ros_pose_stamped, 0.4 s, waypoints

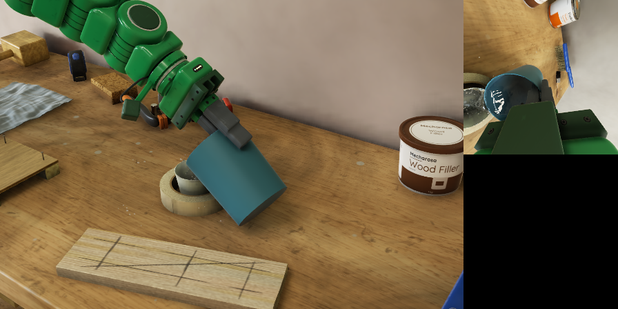R 613 424 133, 79 -17 -59, 55 -24 80, 8. Camera 851 -266 531, -29 82 -50, 95 32 -3
pose: {position: {x: 0.6135, y: 0.4242, z: 0.1328}, orientation: {x: 0.727, y: 0.519, z: 0.305, w: 0.332}}
gripper: {position: 0.0078}

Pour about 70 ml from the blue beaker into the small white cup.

pose: {position: {x: 0.6120, y: 0.4254, z: 0.1350}, orientation: {x: 0.721, y: 0.516, z: 0.311, w: 0.341}}
gripper: {position: 0.0053}
